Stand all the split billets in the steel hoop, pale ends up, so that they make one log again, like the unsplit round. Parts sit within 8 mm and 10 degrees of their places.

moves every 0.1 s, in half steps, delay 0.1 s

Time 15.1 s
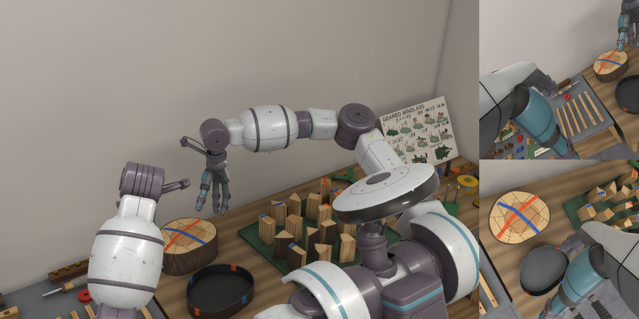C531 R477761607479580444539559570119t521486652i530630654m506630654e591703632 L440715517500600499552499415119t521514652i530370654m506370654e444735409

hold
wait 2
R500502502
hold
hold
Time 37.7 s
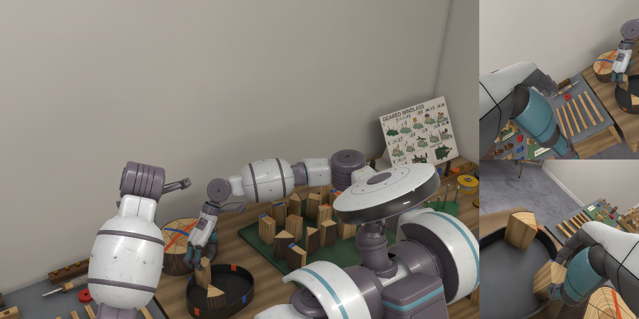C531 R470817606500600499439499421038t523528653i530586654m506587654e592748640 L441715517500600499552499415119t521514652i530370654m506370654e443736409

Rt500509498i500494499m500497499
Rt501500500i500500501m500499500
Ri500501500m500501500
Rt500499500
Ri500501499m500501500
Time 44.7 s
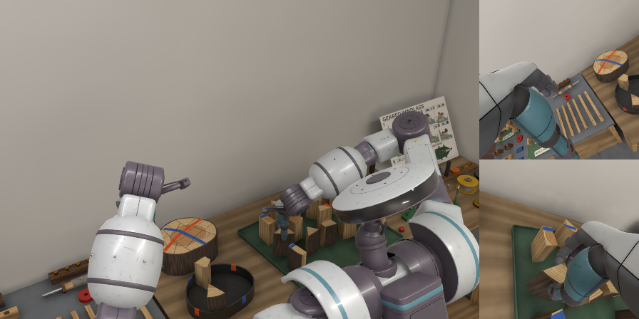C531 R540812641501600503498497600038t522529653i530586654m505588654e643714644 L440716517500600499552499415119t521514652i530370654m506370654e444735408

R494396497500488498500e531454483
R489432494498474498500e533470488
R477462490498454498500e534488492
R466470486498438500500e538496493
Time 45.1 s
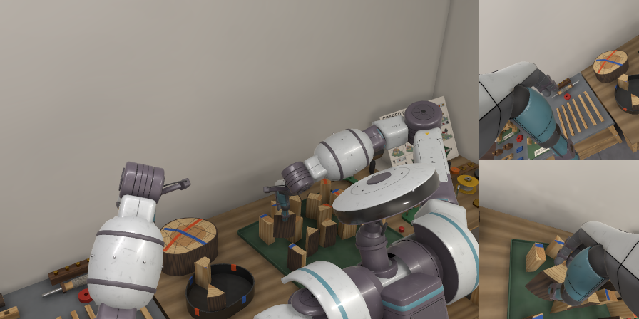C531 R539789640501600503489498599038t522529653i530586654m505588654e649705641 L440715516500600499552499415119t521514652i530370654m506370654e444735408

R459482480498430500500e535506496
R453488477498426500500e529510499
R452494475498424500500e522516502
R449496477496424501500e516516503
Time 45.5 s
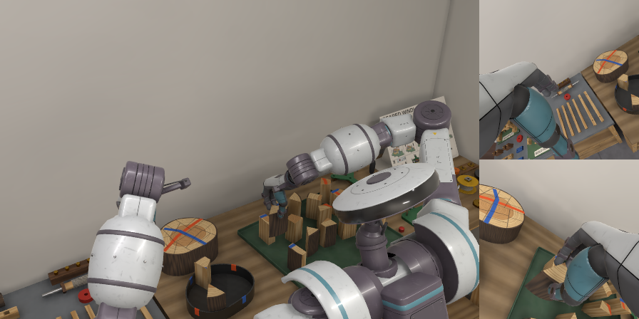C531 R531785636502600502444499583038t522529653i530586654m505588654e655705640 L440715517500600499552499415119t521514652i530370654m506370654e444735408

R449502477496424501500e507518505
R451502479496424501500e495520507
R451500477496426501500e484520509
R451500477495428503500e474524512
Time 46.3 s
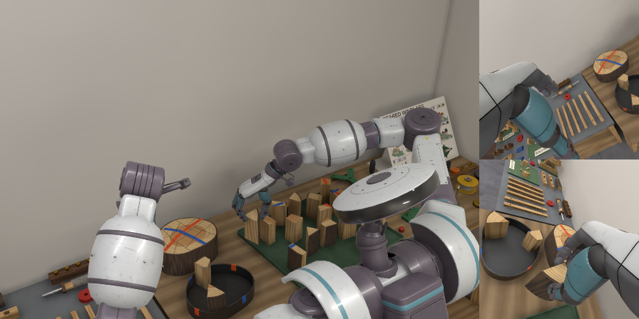C531 R511784626502600502400502491038t522529653i530586654m505588654e647713643 L440715517500600499552499415119t521514652i530370654m506370654e444735408

R449502477496426501500e416564515
R450502475496426499500e403556509
R448502474498424500500e390552503
R448504474498424500500e381546495
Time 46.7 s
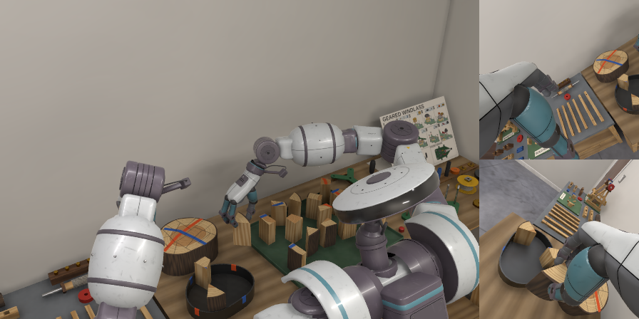C531 R501784622501600500419501441038t522529653i530586654m505588654e631726647 L440715517500600499552499415119t521514652i530370654m506370654e444735409

R449510477498424500500t500516497e378538486
R449510477498424500500e374530478
R451514477498426500500e373524469
R453516477500428500500e373518463
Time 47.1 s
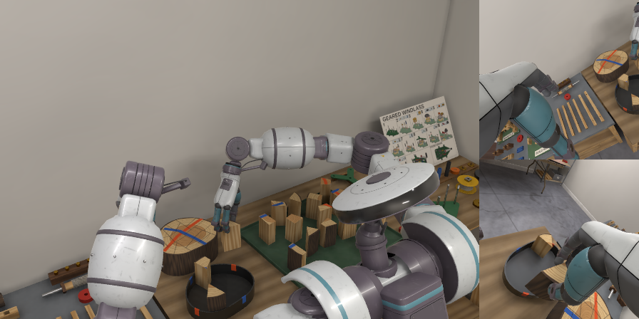C531 R490786617500600498462499408038t521529653i530586654m505588654e607735644 L440715517500600499552499415119t521514652i530370654m506370654e444735409

R459514480500436500500e391512460
R467516482502448498500e409508463
R481510491502468498500e443502476
R494506497
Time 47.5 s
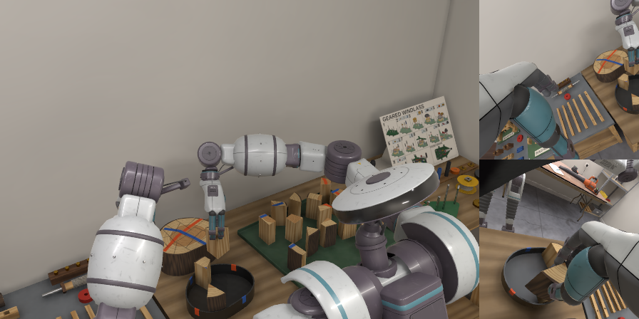C531 R482788613500600497507497400038t521529653i530586654m505588654e585738637 L440715517500600499552499415119t521514652i530370654m506370654e444735409

hold
hold
hold
hold
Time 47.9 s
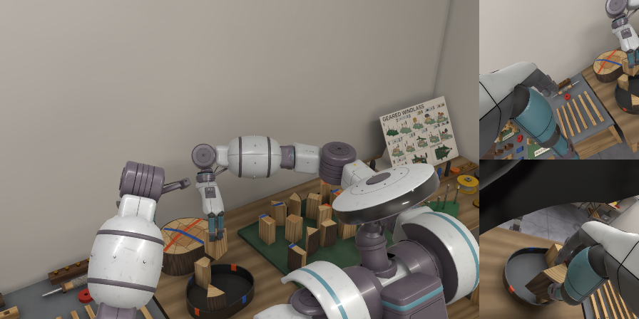C531 R481789612501600498512498401038t521529653i530586654m505588654e582738635 L441715517500600499552499415119t521514652i530370654m506370654e443736409

R500506500
R502512502502500502500
R502512502
R502510502
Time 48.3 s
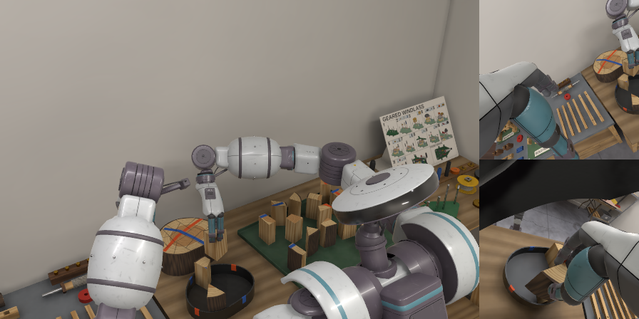C531 R481791612501600498512498401038t521529653i530586654m505588654e582739636 L440716517500600499552499415119t521514652i530370654m506370654e443736409

R500518500
R500530498
R503540494500498500500e502518500
R503546492500496500500e500518500
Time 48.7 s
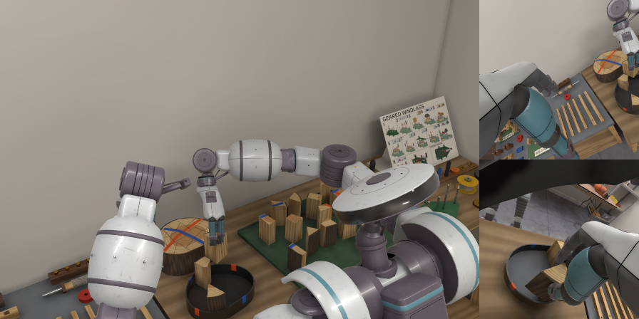C531 R481795612500600498512498401038t521529653i530586654m505588654e582742636 L440715517500600499552499415119t521514652i530370654m506370654e443736409

R503544492e500520500
R505544495500498500500e502524500
R502536498e502518500
R500536500e496518499
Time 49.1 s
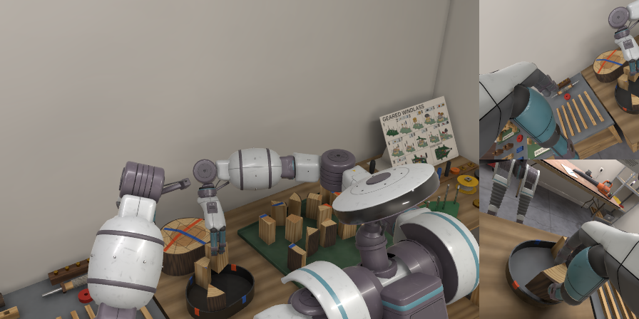C531 R482804611500600499514498401038t521529653i530586654m505588654e583746636 L440715517500600499552499415119t521514652i530370654m506370654e444735409

R495546503498496500500e489524494
R491548506500492500500
R491542505
R496530501
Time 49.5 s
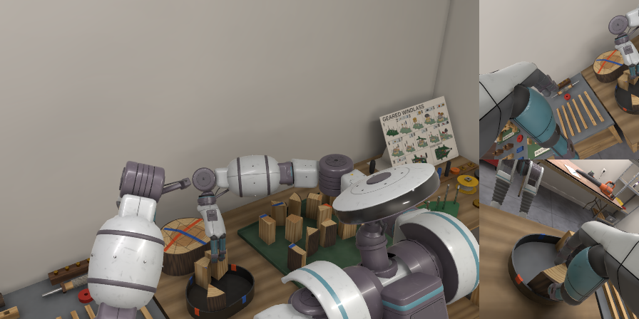C531 R481813612500600498517498402038t521529653i530586654m505588654e581750635 L440715517500600499552499415119t521514652i530370654m506370654e444735409

R500516500
hold
R500504502
R498504502
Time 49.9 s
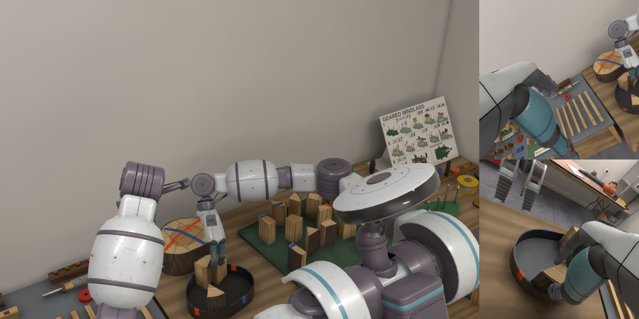C531 R481817612500600498518498402038t521529653i530586654m505588654e580753634 L441715517500600499552499415119t521514652i530370654m506370654e444735408

hold
R500504502500500500500
Rt500512497i499493498m501494498
Rt500504499i500498499m500498499
Rt500499500i500501500m500501500
hold
Rt500499500i500501500m500501500
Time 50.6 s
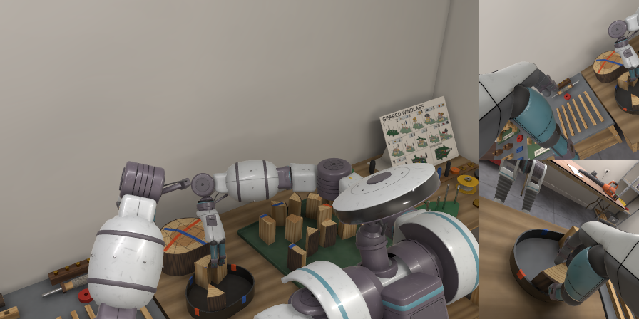C531 R481817612500600498518498402039t521529653i531587654m505589654e580753634 L440715517500600499552499415119t521514652i530370654m506370654e444735408

Rt500499500
Rt500497500i500503500m500503500
Rt500494500i499506500m501506500
Ri499507500m501506500
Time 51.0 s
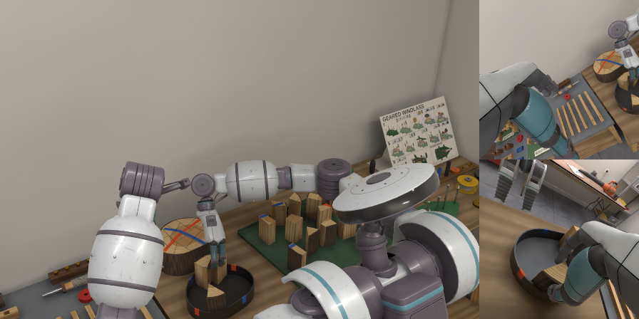C531 R481818612500600498518498402044t521526653i531590654m505592654e580753634 L440715517500600499552499415119t521514652i530370654m506370654e444735409

Rm501503500
Ri500501500m500499500
Ri500499500
R500494500
R500468500
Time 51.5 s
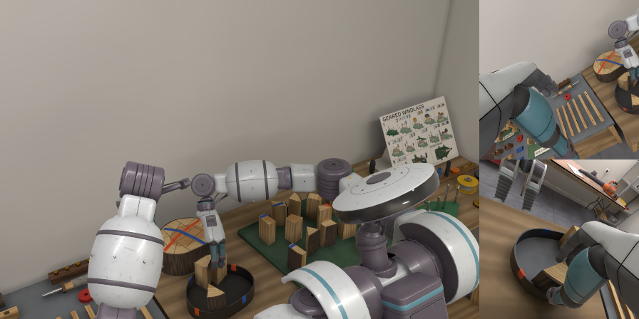C531 R481818612500600498518498402053t521522653i530595654m506595654e580753634 L440715517500600499552499415119t521514652i530370654m506370654e444735409

R502438502500504500500e511464506
R514420511500522500500e537454521
R534424526500540500500e573458535
R568448553500556500500e623474548
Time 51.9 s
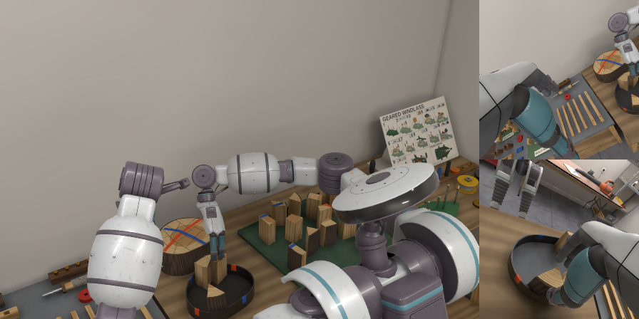C531 R482807613500600499512499401053t521522653i530595654m506595654e583747636 L440715517500600499552499415119t521514652i530370654m506370654e444735408

R594472576500564500500e658484550
R609492586498568500500e675492543
R610502587498570500500e675494531
R609500586498570500500e674492517
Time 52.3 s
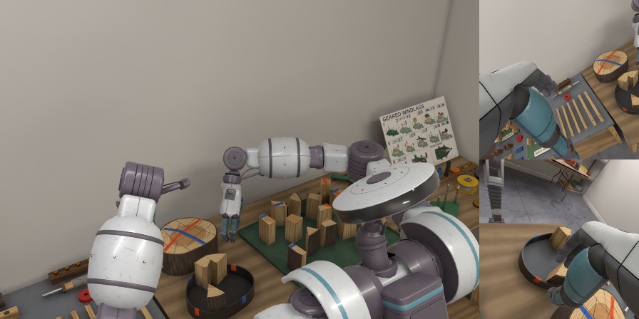C531 R498800626500600500469500405053t521522653i530595654m506595654e612742646 L440715517501600499552499415119t521514652i530370654m506370654e444735408

R607498586500568500500e668488504
R607500586500566500500e660486492
R607502584500566500500e651486482
R607500586500568500500e643486475
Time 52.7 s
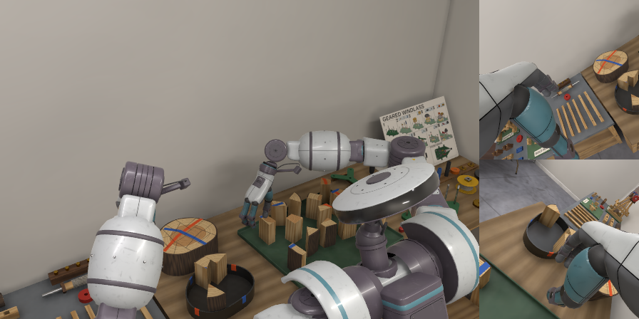C531 R521800644500600500428500431053t521522653i530595654m506595654e646740647 L440716517501600499552499415119t521514652i530370654m506370654e444735408

R607498586500568500500e636488467
R607502584500568500500e629488460
R605496584502566500500e616486456 Le500500502
R607500584502566500500e603488455
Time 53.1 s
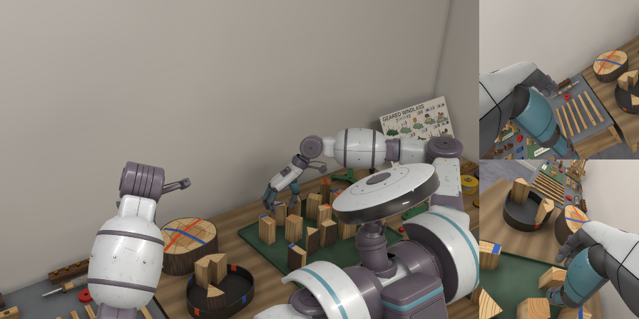C531 R543800662500600499403500474053t521522653i530595654m506595654e674737641 L440715517501600499552499415119t521514652i530370654m506370654e444735408

R607504584502568500500e596494454
R605500586502568500500e585496454
R605502586502568500500e571496458
R605506586502568500500e562498460
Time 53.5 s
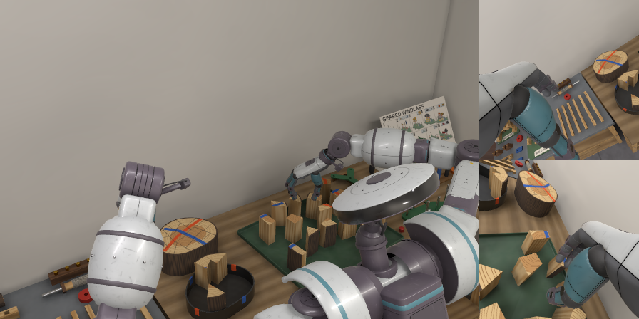C531 R565800680499600500403499523053t521522653i530595654m506595654e695736632 L440715517500600499552499415119t521514652i530370654m506370654e444736409

R605506584502566500500
R600512579502562500500
R588510575502558498500
R571512559500548498500
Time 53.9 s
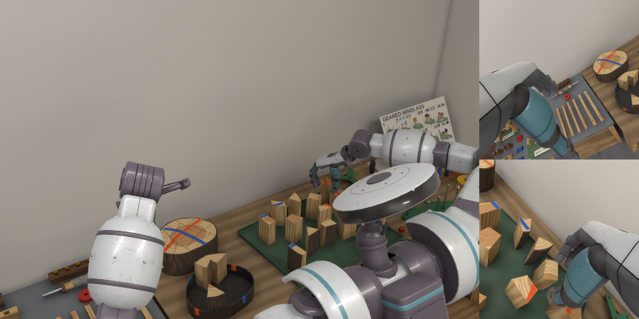C531 R587801697498600501424498565053t521522653i530595654m506595654e707737624 L440715517500600499552499415119t521514652i530370654m506370654e444735408

R551510544502536498500e509500494
R528506525502520498500 Le500500502
hold
hold
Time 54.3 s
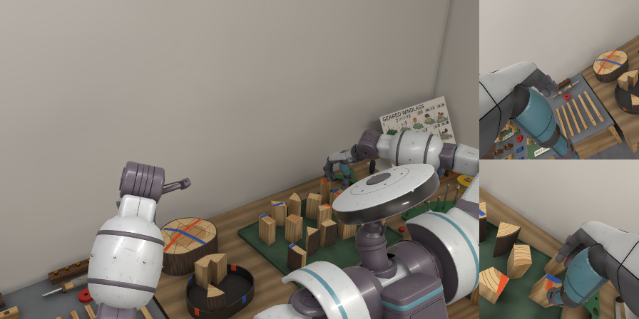C531 R599804707499600501444498583053t521522653i530595654m506595654e710737621 L440716517500600499552499415119t521514652i530370654m506370654e443736409

hold
hold
hold
R500522500
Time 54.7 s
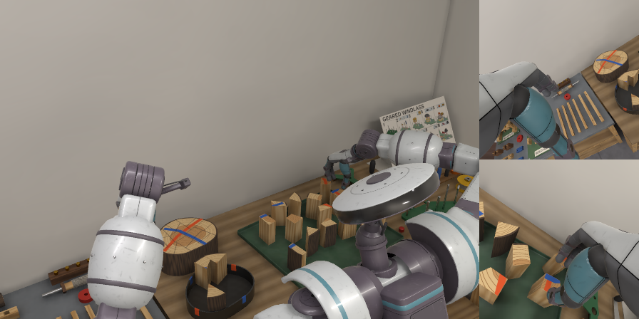C531 R599803707499600502444498583053t521522653i530595654m506595654e710737622 L440715517500600499552499415119t521514652i530370654m506370654e444735409

R502542500
R502554500
R502550502
R500544500
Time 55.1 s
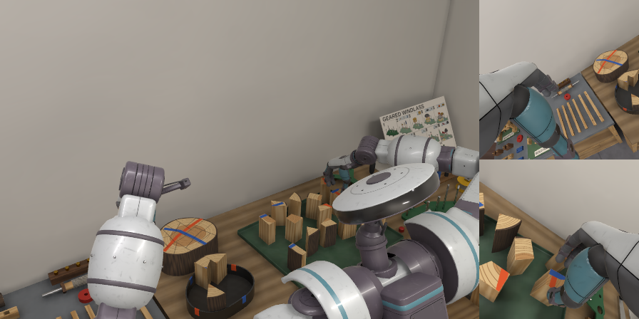C531 R599811707499600502444498583053t521522653i530595654m506595654e709738622 L440715517500600499552499415119t521514652i530370654m506370654e444735409

R500532500
R500516500
hold
R500500500
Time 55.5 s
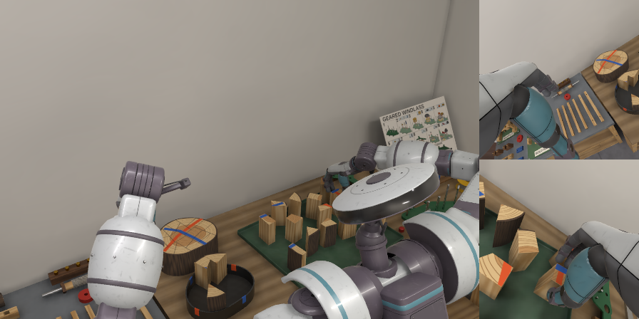C531 R599817707499600502444498583053t521522653i530595654m506595654e708740623 L440715517500600499552499415119t521514652i530370654m506370654e444735409

hold
Rt500501500m500499500
Rt500505500i500496500m500495500
hold
Rm500495500
Rt500504500i500497500m500495500
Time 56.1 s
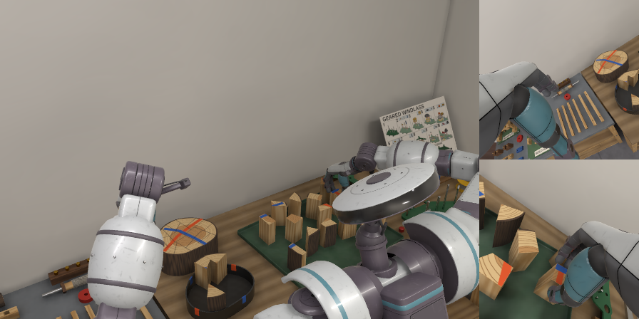C531 R599817707499600502444498583045t521525653i530591654m506590654e709740623 L440715517500600499552499415119t521514652i530370654m506370654e444735409

Ri500497500m500495500
Rt500503500i500497500m500495500
Rt500504500i500497500m500495500
Rt500499500i500497500m500501500
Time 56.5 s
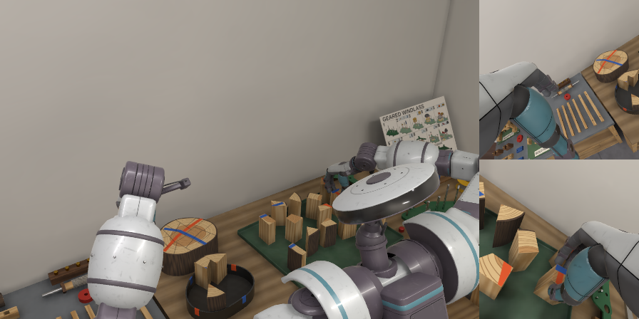C531 R599817707499600502444498583038t521528653i530588654m506585654e709740623 L440715517500600499552499415119t521514652i530370654m506370654e444735409

Ri500497501m500501500
Ri500497501
Ri500496500
Ri500494500
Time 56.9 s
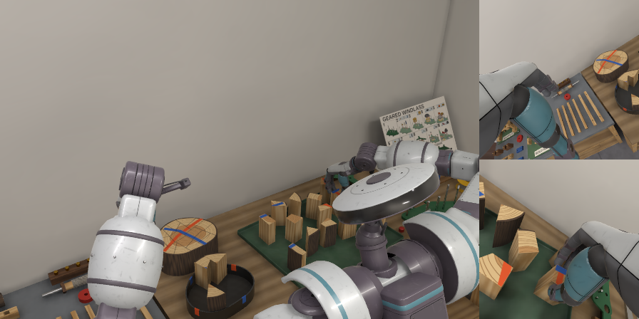C531 R599817707499600502444498583038t521527653i530585655m506586655e709740623 L440715517500600499552499415119t521514652i530370654m506370654e444735409

Rt501504499i500497499m500499499
Rt501511498i500494498m500496499
Rt502518496i500491497m500494498
R500494500t502519496i500489497
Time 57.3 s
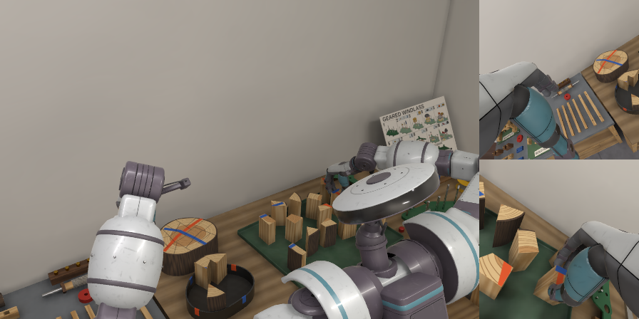C531 R599817707499600502444498583035t521528653i530583654m506585654e709740623 L440715517500600499552499415119t521514652i530370654m506370654e444735409

R500464500
R500430500t501517497
R500396500e507474493
R497380495500498498500e503468496
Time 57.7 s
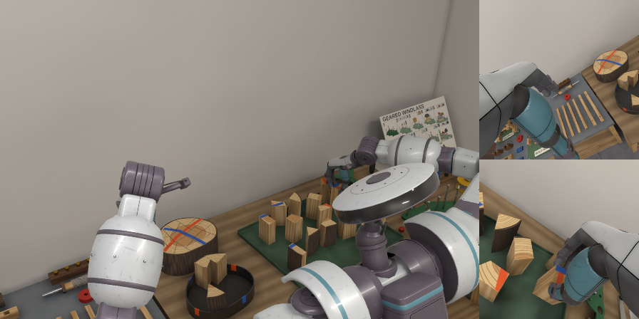C531 R599808707499600502444498583034t521530653i530583654m506584654e709739622 L440715517500600499552499415119t521514652i530370654m506370654e444735409

R481384482500490498500e498470500
R460408462498478498500
R434444439498468498500
R415478420498460500500
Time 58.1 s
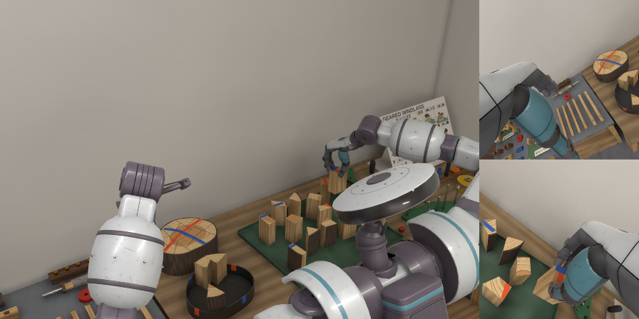C531 R594786702500600502436498576034t521530653i530583654m506585654e709734622 L440715517500600499552499415119t521514652i530370654m506370654e444735409

R404496410498456500500e469490523
R405500408498456500500e465486524
R403500407498456500500e461484528
R403504407498454500500e450490532
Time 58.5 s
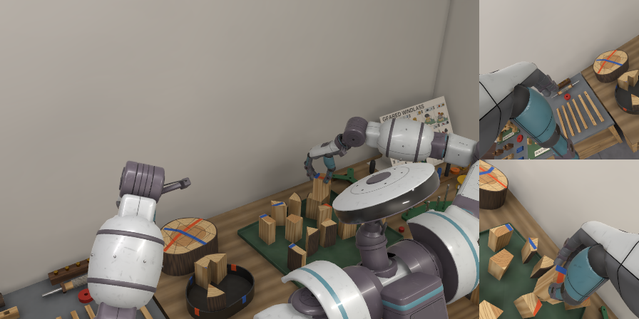C531 R574784683500600502415499553034t521530653i530583654m506585654e703731626 L440715517500600499552499415119t521514652i530370654m506370654e444735409

R403502407498454502500e445492533
R403502407498456502500e441494534
R402500409498456502500e431492536
R402500409498456500500e424492537
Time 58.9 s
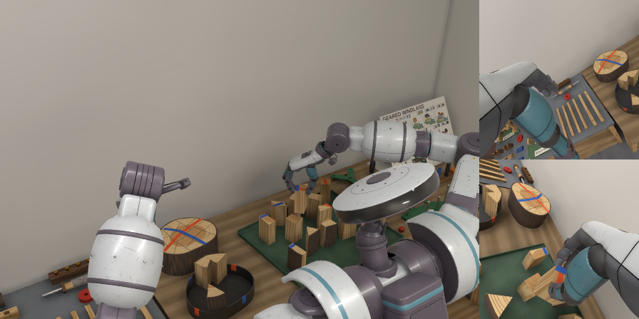C531 R554785664500600501403500524034t521530653i530583654m506585654e692729632 L440715517500600499552499415119t521514652i530370654m506370654e444735409

R403500407498456500500e418492536
R405502408498454502500e412500535
R404500410498454502500e403498533
R404502410498456502500e399502531
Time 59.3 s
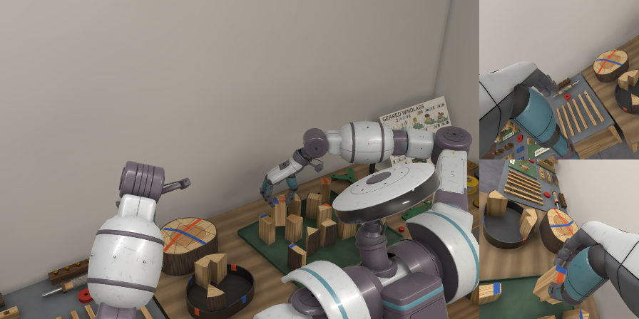C531 R534785645500600500400500491034t521530653i530583654m506585654e675727640 L440715517500600499552499415119t521514652i530370654m506370654e444735409

R402500409498456502500e393506528
R405500408500456500500e384512524
R405502408500456500500e379512519
R404504410498456502500e376514512
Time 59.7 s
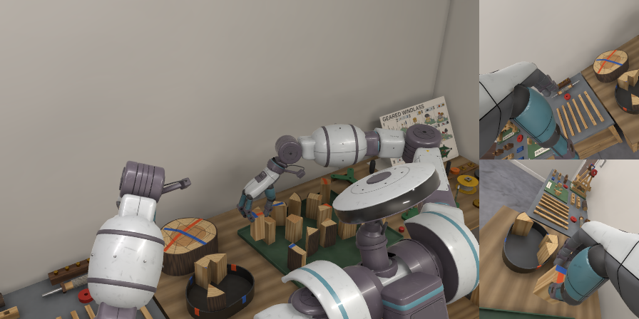C531 R514785626500600500408500460034t521530653i530583654m506585654e652728646 L440715517500600499552499415119t521514652i530370654m506370654e444735408

R404508410498456502500e373518506
R406510410500458502500e368524499
R412512415500460502500e375524492
R422514425500464502500e387520486
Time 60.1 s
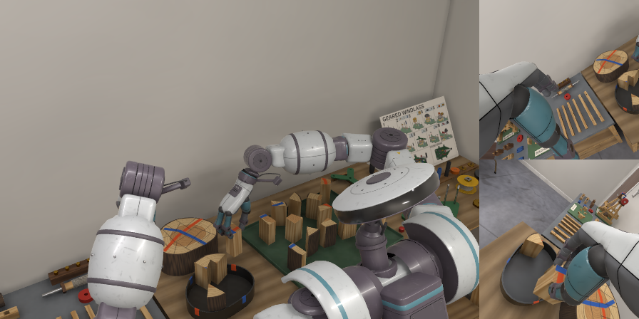C531 R495787607500600499425499434034t521530653i530583654m506585654e625732647 L440716517500600499552499415119t521514652i530370654m506370654e444735409

R436510440500470502500e407516484
R453512455500478500500e429518485 Le500502500
R476506475500488500500e461512491
Re488506498
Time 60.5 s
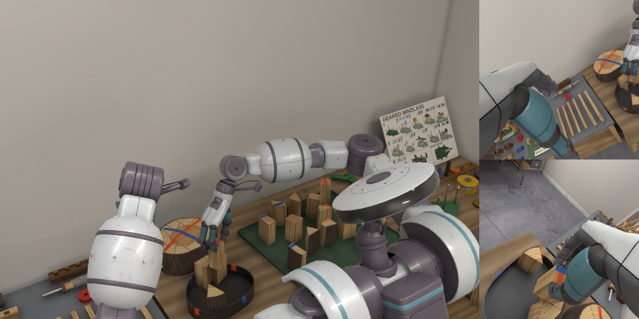C531 R482789596500600499440499420034t521530653i530583654m506585654e605735644 L440716517500600499552499415119t521514652i530370654m506370654e444735408

R502498502500500502500
hold
R500498500500502502500
R498504498501506504500
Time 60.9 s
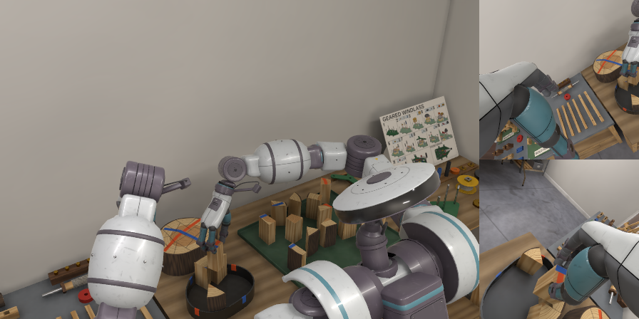C531 R482789595499600499440498420034t521530653i530583654m506585654e604737643 L441715517500600499552499415119t521514652i530370654m506370654e444735409

R498510498503510505500
R500512498
R500510498
R500518500500500502500
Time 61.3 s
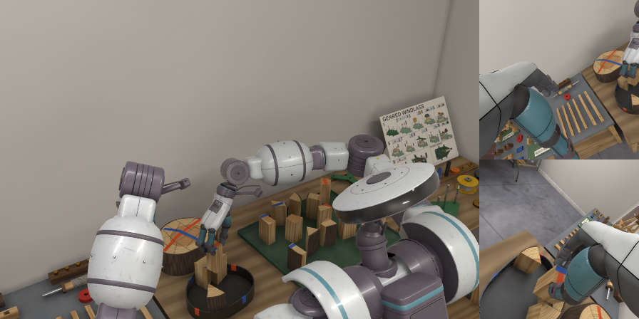C531 R482791595497600500437498423034t521530653i530583654m506585654e605736644 L440715517500600499552499415119t521514652i530370654m506370654e444735409

R500530500e502510500
R500546502e500516500
R497558504t502517496i499489497m501494498e498526502
R499570504500502500500e498538502 Le497504504
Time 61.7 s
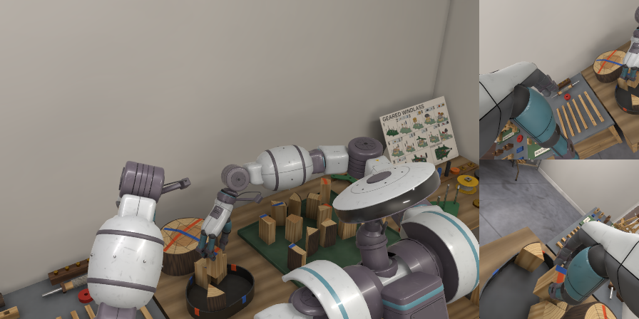C531 R482799595496600500437498423034t521530653i530583654m506585654e606739644 L440715517500600499552499415119t521514652i530370654m506370654e444735408

R497570506e498538500
R497556508e498528498
R499550504
R499534504
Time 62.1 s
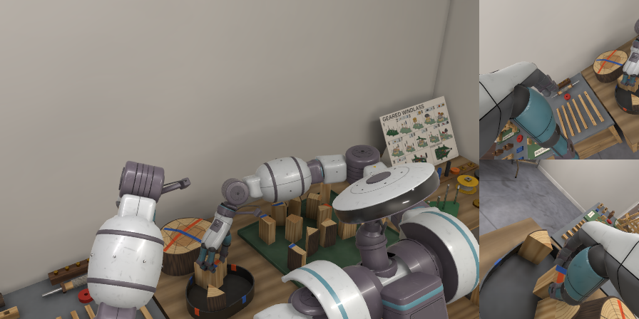C531 R481812597497600500436498423034t521530653i530583654m506584654e605746644 L440715517500600499552499415119t521514652i530370654m506370654e444735409

R500526500
R500516500
R500508500
hold
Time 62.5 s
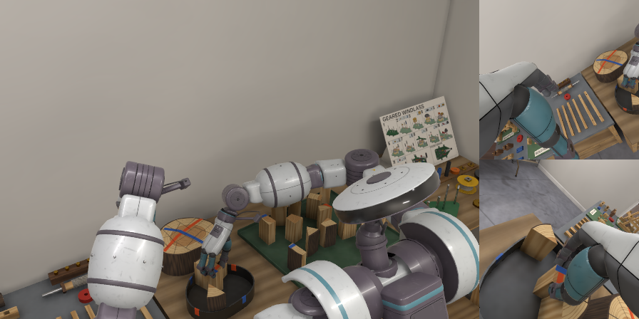C531 R481817597496600500436498423034t521530653i530583654m506584654e605750644 L440715517500600499552499415119t521514652i530370654m506370654e444735408

hold
Rt501508498i500494499m500497499
Rt501500500i500499500m500499500
Rt500499500i500501500m500501500
hold
Rt499500500i500501500m500502500
Rt500499500i500501500
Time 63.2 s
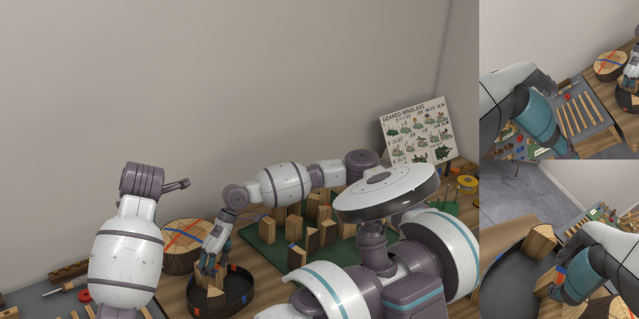C531 R481817597496600500436498423037t522528653i530584655m506586654e605750644 L440715517500600499552499415119t521514652i530370654m506370654e444735408

Rt500495500i500505500m500505500
Rt500491500i500512500m500508500
Rt500490500i500514500m500511500
Rt500489500i500513500m500512500
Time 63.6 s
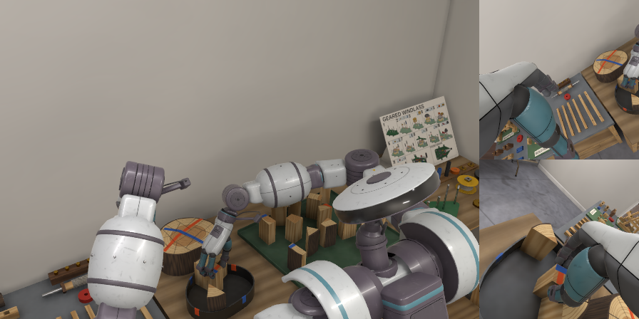C531 R481817597496600500436498423046t521524653i530590655m506590654e605750644 L440715517500600499552499415119t521514652i530370654m506370654e444735408

Rt500489500i500510500m500512500
Rt500490500i500509500m500511500
hold
hold
